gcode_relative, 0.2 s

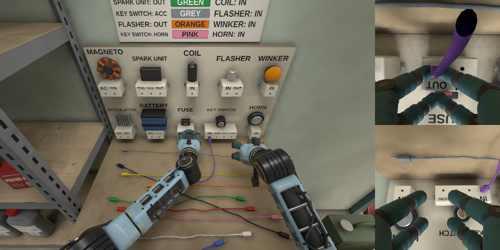R 563 -203 937, 79 -1 -62, 1 100 0, 23, tips 18 -20 131, 19 20 131, -19 20 131, -19 -19 131. L 674 -7 896, 96 -1 -27, 1 100 0, 4, tips 18 9 129, 19 -12 131, -19 -5 129, -19 4 129. Base. Head 0 41. Camera 136 -2 1420, 76 0 -66, 0 -100 0

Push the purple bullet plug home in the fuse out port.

T1 G91 G1 X-0.3 Y-0.2 Z0.4
T2 G91 G1 X2.9 Y0.7 Z-0.4 A-0.1 B-0.3 C0.1 S0.4
